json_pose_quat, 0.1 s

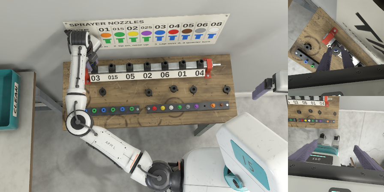R 300 -100 494, 0 0 -100, 0 -100 0, 128. L 499 544 124, 0 0 -100, 84 -54 0, 30. Base. Camera 46 279 1399, 25 2 -97, 6 -100 -1
{"right": {"position": [0.300, -0.100, 0.494], "rotation": [0.001, -1.000, 0.000, 0.000], "gripper": 0.128}, "left": {"position": [0.499, 0.544, 0.124], "rotation": [0.001, 0.878, 0.479, -0.001], "gripper": 0.030}, "base": [0.000, 0.000, 0.000]}

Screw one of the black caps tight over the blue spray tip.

{"left": {"position": [0.499, 0.544, 0.120], "gripper": 0.021}}
